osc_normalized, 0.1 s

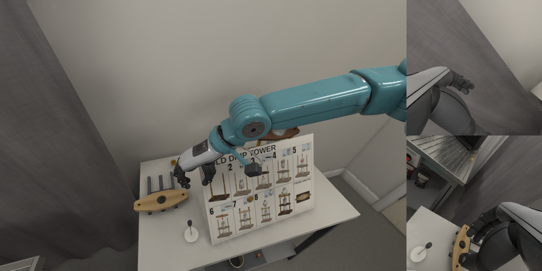R 391 -67 268, 1 0 -100, 25 97 0, 30, tips 15 25 124, 24 69 126, 6 70 125. L 448 310 684, 0 0 -100, -100 0 0, 96, tips 15 12 123, 21 -106 124, 4 -106 125. Base. Head -15 42. Camera 148 -22 651, 72 -19 -67, -26 -97 0

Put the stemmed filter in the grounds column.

[-0.050, 0.045, -0.126, -0.006, -0.001, 0.054, 0.39, 0.000, 0.000, 0.000, 0.000, 0.000, 0.000, 0.000, 0.000, 0.000, 0.000, 0.000, 0.000, 0.000, 0.000, 0.000, -1.00, 0.000, 0.000, 0.000, 0.000, 0.000, 0.000, 0.000, 0.000, 0.000, 0.000, 0.000, 0.000, 0.000, 0.000]
